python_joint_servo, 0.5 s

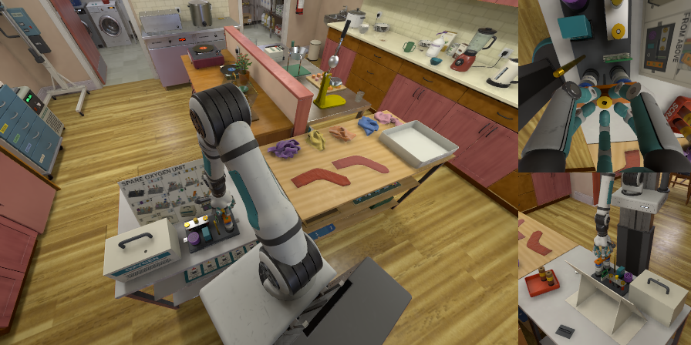R joints 2 38 124 -1 18 75, 474 -13 174, 0 -1 -100, 25 -97 1, 31, tips 0 -23 146, 23 -7 147, 14 19 146, -14 19 147, -22 -8 147. Torso joints 896. Base. Camera 3 139 1018, 50 -40 -77, -62 -79 0
arm.servo_j([0.030, 0.663, 2.158, -0.017, 0.318, 1.307])
arm.gripper.move(0.031)
arm.move_thumb(0.000, -0.023, 0.146)
arm.move_index(0.023, -0.007, 0.147)
arm.move_middle(0.014, 0.019, 0.146)
arm.move_ring(-0.014, 0.019, 0.147)
arm.move_little(-0.022, -0.008, 0.147)
torso.move(0.896)
base.move(0.000, 0.000, 0.000)

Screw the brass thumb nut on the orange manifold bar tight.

arm.servo_j([0.029, 0.662, 2.157, -0.018, 0.321, 0.264])
arm.move_thumb(0.000, -0.024, 0.146)
arm.move_middle(0.013, 0.019, 0.146)
arm.move_ring(-0.013, 0.019, 0.147)
arm.move_little(-0.022, -0.008, 0.146)
